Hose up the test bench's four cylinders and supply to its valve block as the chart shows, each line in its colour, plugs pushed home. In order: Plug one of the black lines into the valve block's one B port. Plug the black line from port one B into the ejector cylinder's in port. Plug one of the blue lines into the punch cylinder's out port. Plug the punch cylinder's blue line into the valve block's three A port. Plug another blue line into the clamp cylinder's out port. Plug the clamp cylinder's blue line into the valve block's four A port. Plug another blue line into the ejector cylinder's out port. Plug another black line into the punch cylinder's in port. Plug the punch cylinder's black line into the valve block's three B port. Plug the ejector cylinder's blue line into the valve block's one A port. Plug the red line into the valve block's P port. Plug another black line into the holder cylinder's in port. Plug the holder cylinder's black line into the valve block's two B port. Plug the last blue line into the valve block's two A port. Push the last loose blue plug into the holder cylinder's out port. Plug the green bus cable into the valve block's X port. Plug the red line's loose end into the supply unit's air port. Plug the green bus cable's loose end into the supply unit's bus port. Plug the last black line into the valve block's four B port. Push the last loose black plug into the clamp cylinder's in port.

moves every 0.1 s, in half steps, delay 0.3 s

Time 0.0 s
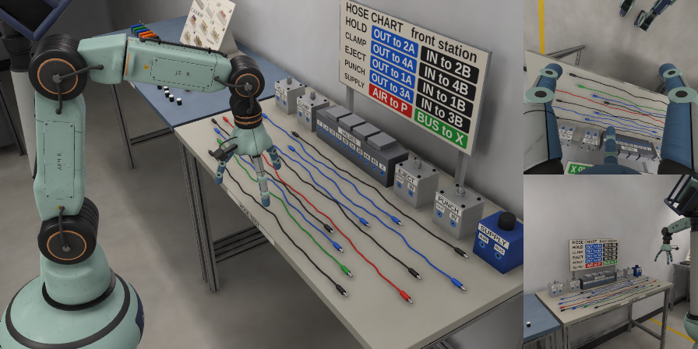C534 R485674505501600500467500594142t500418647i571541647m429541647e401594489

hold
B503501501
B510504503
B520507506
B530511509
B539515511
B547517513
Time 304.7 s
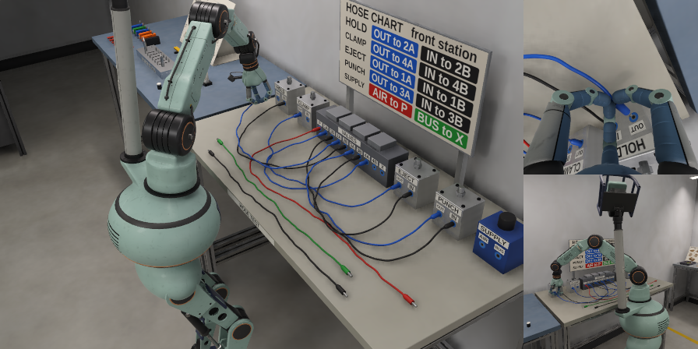C534 R485738731517598505566485573002t500491632i512505633m495501633e454631657

hold
hold
hold
hold
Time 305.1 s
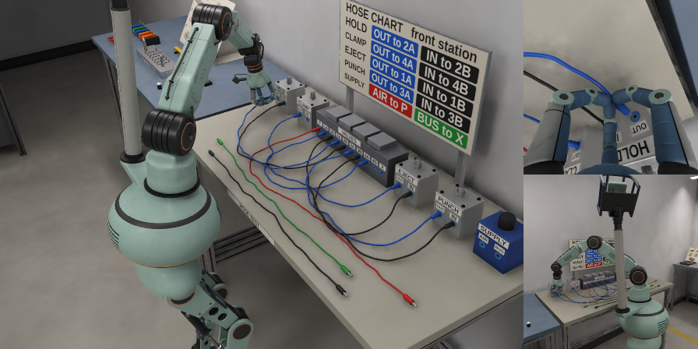C534 R488739731517598505566485573002t500491632i512505633m495501633e455633657

R502500502500498500500
R506500504502494500500
R508498506502490500500
R510498504500490498500
R510502502
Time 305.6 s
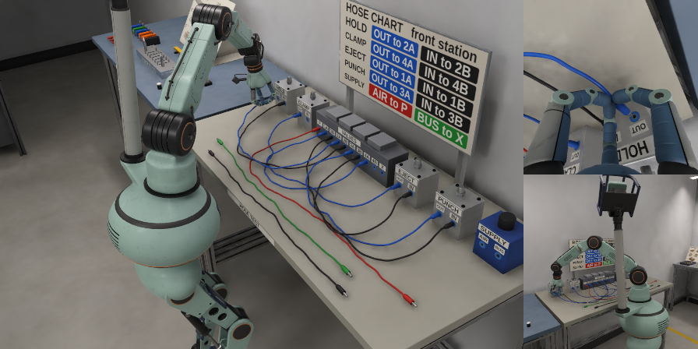C534 R488739731517598505566485574002t500491632i512505633m495501633e455633657

R510504502500498500500
R510506502
R508504502
R508500504
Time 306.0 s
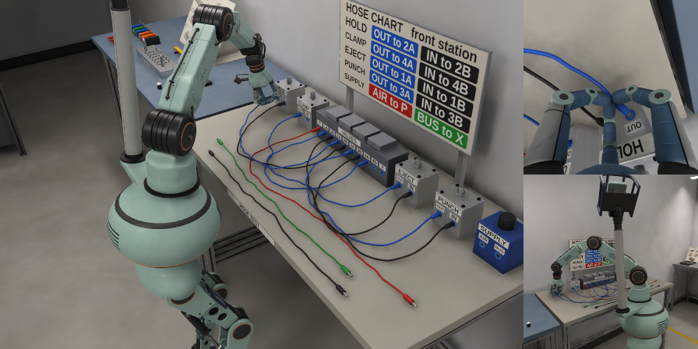C534 R490740732517598507561484578002t500491632i512505633m495501633e456633657

R508498506
R508498506i488496493m511496492
R510500506t500506496i488496492
R502500500i488496493
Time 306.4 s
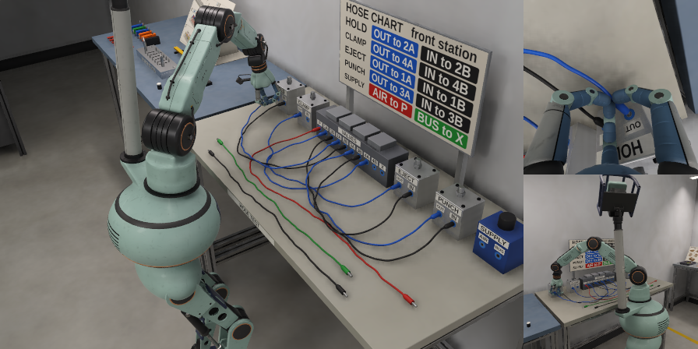C534 R492740733517598507561484578002t500491632i512504633m495501633e457635658

Rt500504497i491498495m508499495
R500500500t500503498i492499496m507499496
Ri491498495m508499495
Rt500504497
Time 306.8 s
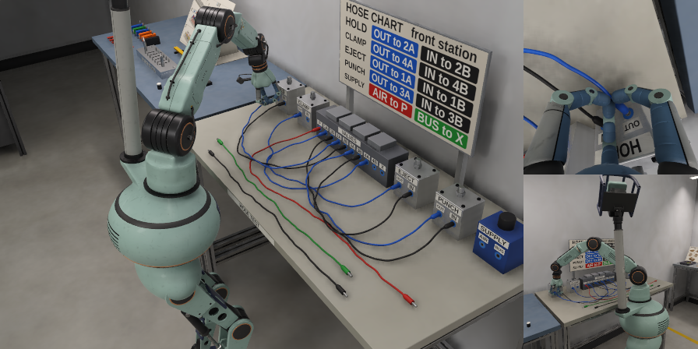C534 R492740733517598507561484578002t500491632i512504633m495500633e457635658

Rt500505497i490497494m509498494
Ri489497493m510497493
R504502500502498494500t500506496
R508504500509496486500i488496492m511497492
R510502502511496480500t500507495i487496491m512497491
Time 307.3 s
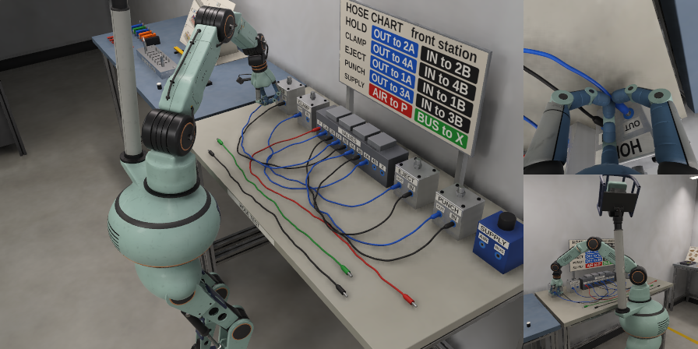C534 R492740733517598507561484578002t500490632i512504633m495500633e457635658

R512498506513496476500i486496491m512496491
R514500509509496482500t500508495i486495490m513496490
R516500511i485495490
R522500513502500498500t500510494i484495489m514496489
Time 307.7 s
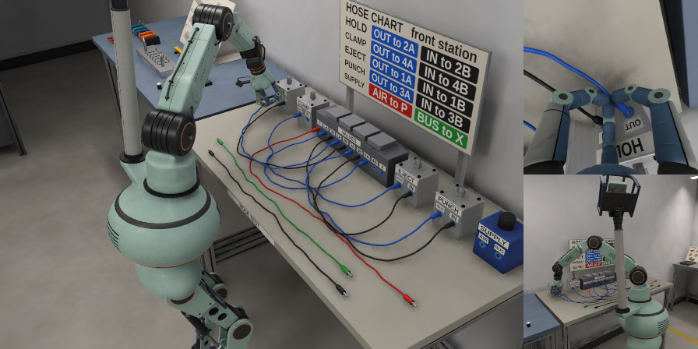C534 R493740733526596512557475578002t500490632i512503633m495500633e455633657

R525500515m515496489
R525500515t500511493i482497488m515496488
R525500515m516496488
R525500515t500513492i480499488m517496487
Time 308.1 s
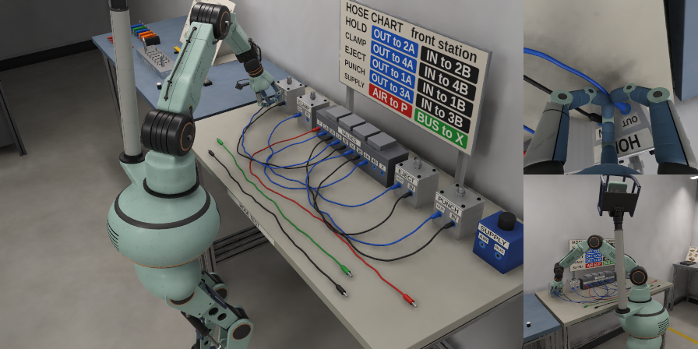C534 R495740734533593516553468578003t500489632i513500633m495498632e455632657

R523502517i480499487m517497486
R521500517t500515491i479499486m518497485
R523498513i478499486
R526498511t500516490i478499485m519496483
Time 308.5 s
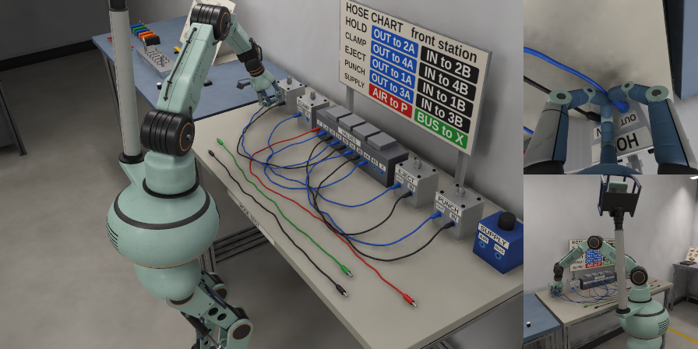C534 R496740735533593516554467578006t500488632i514496632m495496632e455633657

R526502509i477499485m520496483
R526504509i477499484m520496482
R523506513t500517489i476498483m521495481
R523506515
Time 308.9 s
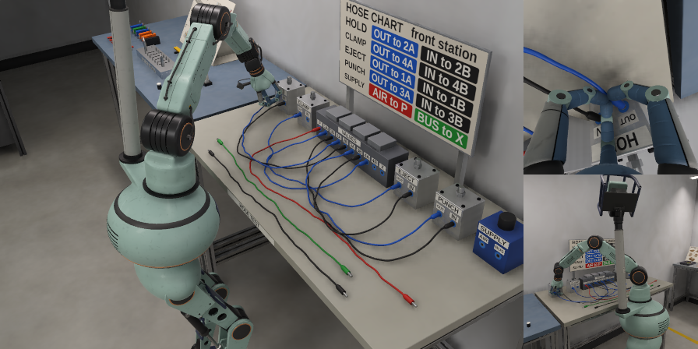C534 R496740735534593516554467577006t500488632i514496632m495496632e455633657

R521502517t500518488i475498482m522495480
Ri475498481m522494479
R524502513t500519487m523494478
R518502509i474497480
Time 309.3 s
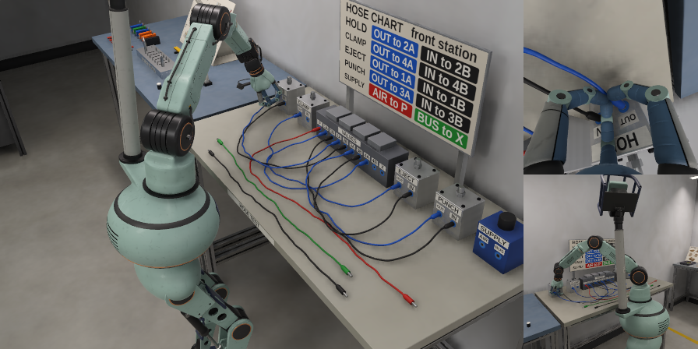C534 R496740735534593516554466577006t500488632i513496631m495496632e455633657

R508502502t500519486i473497479m524493477
R500502498t500520486m524493476
R494502496i472496478m524492475
R494502498t500519485i472495477m525491474
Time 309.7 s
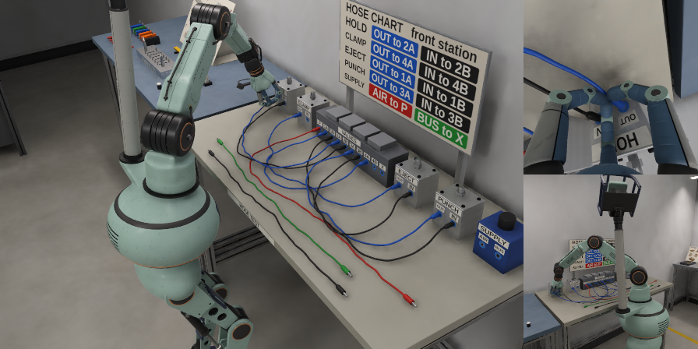C534 R496740735534593517554466577005t500488632i513496631m495496632e455632657

Rt500519485i472493476m525489473
R498502500t500519484i471492475m526488472
Rt500520483i471492474m526488471
Ri470492473m527488470
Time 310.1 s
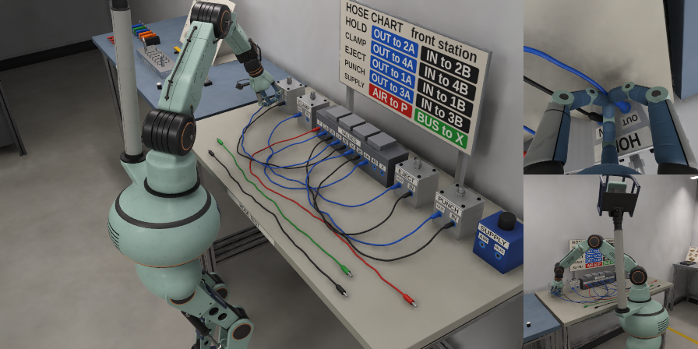C534 R495740734533593517554467578001t500491632i513498632m495499632e454631656

R502500502t500520482i470491472m527487469
R504502504t500521481i469491471m528487468
R506502506500502498500m528487467
R510502508t500521480i468490469m529486466
R514502511t500522480m529486465
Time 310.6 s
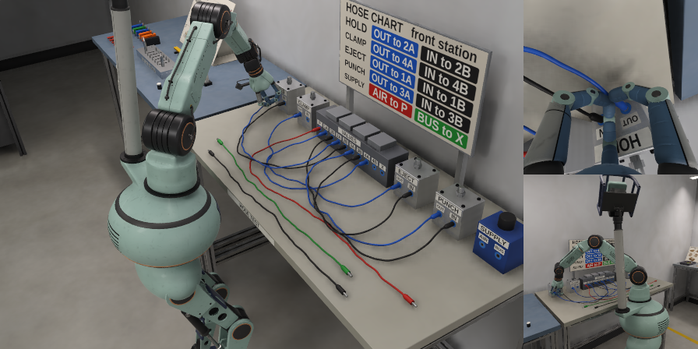C534 R495740734533593516554467578001t500492632i513499632m496500633e454631656

R520502513502500500500
R525502515
R529502519
R531502521
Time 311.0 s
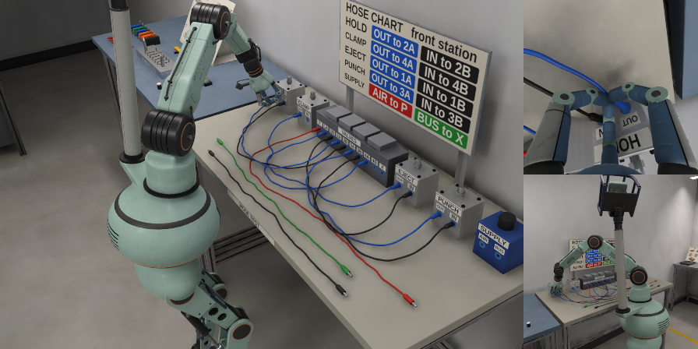C534 R495740734534593516554467577001t500491632i513498632m496499632e454632657

R535502521m529488466
R533502521
R531504521
R531502521
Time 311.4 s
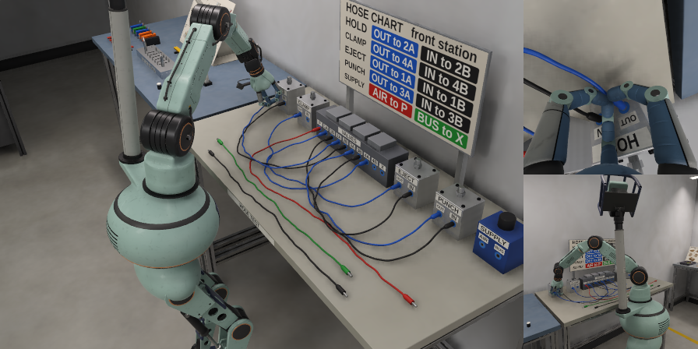C534 R496740735534593516554467577003t500489632i513496631m496497632e455633657

R531500517
R533502515
R533504513
R533506513t500525479
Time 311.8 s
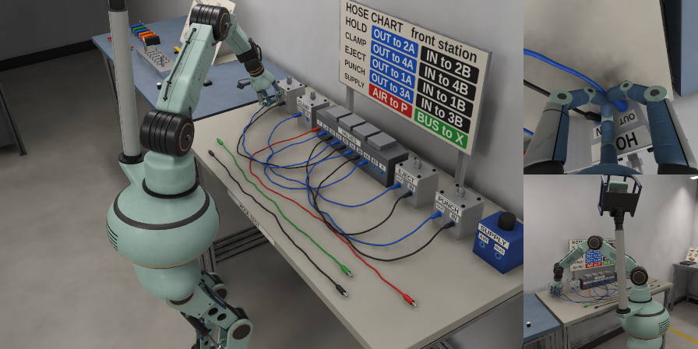C534 R496740735535592517555465576004t500489632i513495631m496496633e455633658

R531508515
R531508517
R529506519
R529504519
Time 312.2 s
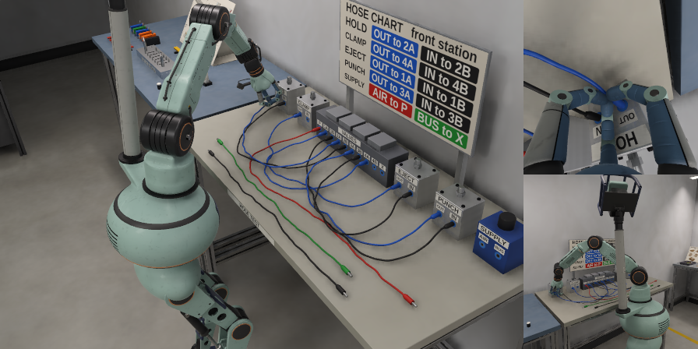C534 R497740735536592517555464576004t500488633i513495632m496496633e455633657

R531504517
R524504511
R512504504
R502504500m529490464
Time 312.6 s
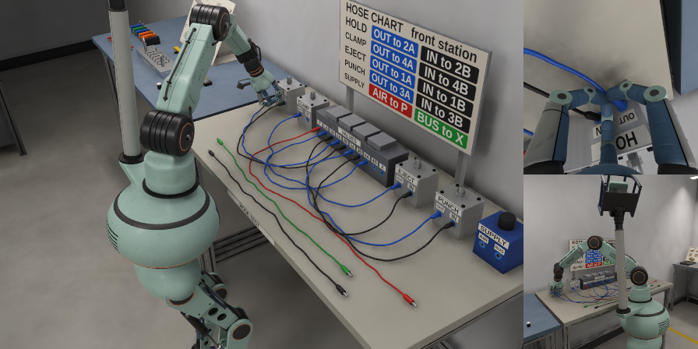C534 R496740736536592517555464575005t500488633i513495632m496496633e455633658

R496504496
R496504496
Rm529487464
Rt500523479
